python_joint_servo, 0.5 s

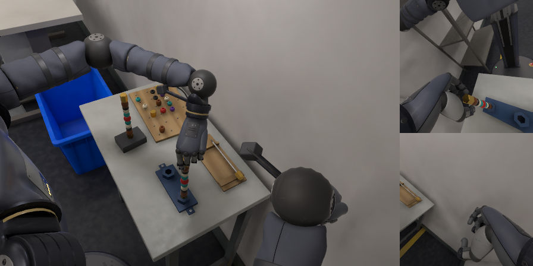R joints 132 82 -106 113 -94 79 -148, 478 -391 385, 0 0 -100, 100 0 0, 21, tips 16 22 106, 17 73 107, 6 44 74, -10 40 66, -22 39 59. L joints 89 9 -89 75 123 -82 -78, 460 -66 221, 3 2 -100, 78 63 4, 18, tips 15 -24 125, 16 -69 126, 7 -44 67, -10 -40 59, -22 -40 54. Torso joints 724. Base. Camera 143 -465 895, 45 50 -74, 78 -62 6
right.servo_j([2.300, 1.429, -1.850, 1.976, -1.636, 1.384, -2.590])
right.gripper.move(0.021)
right.move_thumb(0.016, 0.022, 0.106)
right.move_index(0.017, 0.073, 0.107)
right.move_middle(0.006, 0.044, 0.074)
right.move_ring(-0.010, 0.040, 0.066)
right.move_little(-0.022, 0.039, 0.059)
left.servo_j([1.549, 0.162, -1.553, 1.309, 2.138, -1.431, -1.356])
left.gripper.move(0.018)
left.move_thumb(0.015, -0.024, 0.125)
left.move_index(0.016, -0.069, 0.126)
left.move_middle(0.007, -0.044, 0.067)
left.move_ring(-0.010, -0.040, 0.059)
left.move_little(-0.022, -0.040, 0.054)
torso.move(0.724)
base.move(0.000, 0.000, 0.000)

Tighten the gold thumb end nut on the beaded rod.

right.servo_j([2.298, 1.434, -1.852, 1.980, -1.640, 1.380, -2.589])
right.move_thumb(0.016, 0.023, 0.106)
right.move_middle(0.006, 0.044, 0.073)
right.move_ring(-0.010, 0.040, 0.065)
right.move_little(-0.021, 0.039, 0.059)
left.servo_j([1.727, 0.380, -1.781, 1.756, 1.814, -0.775, -0.264])
left.gripper.move(0.019)
left.move_thumb(0.015, -0.023, 0.125)
left.move_index(0.015, -0.070, 0.126)
left.move_middle(0.006, -0.044, 0.073)
left.move_ring(-0.010, -0.040, 0.064)
left.move_little(-0.021, -0.040, 0.059)
torso.move(0.726)
